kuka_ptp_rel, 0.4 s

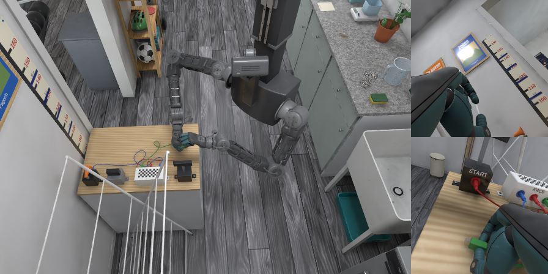R joints 45 80 -75 127 57 -33 35, 409 -232 -1, -10 22 -97, 91 42 0, 2, tips 17 33 106, 19 57 108, 7 43 73, -10 40 65. L joints 23 9 -45 120 -5 -31 26, 503 -130 271, 66 -60 -45, -33 30 -90, 11, tips 18 -28 106, 17 -66 108, 6 -43 74, -10 -40 66. Torso joints 311. Base. Camera 975 535 1524, -39 -39 -83, -68 73 -2

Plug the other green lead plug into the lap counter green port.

R: PTP_REL {A1 -9.22, A2 -5.39, A3 7.27, A4 5.97, A5 -28.62, A6 -21.87, A7 44.44}
R: GRIP(0.0)
R: SET_thumb({thumb_x 0.3, thumb_y 2.7, thumb_z -0.6})
R: SET_index({index_x 1.2, index_y -3.1, index_z -1.0})
R: SET_middle({middle_x 0.1, middle_y 0.1, middle_z -3.7})
R: SET_ring({ring_x 0.0, ring_y 0.0, ring_z -2.9})
L: GRIP(11.7)
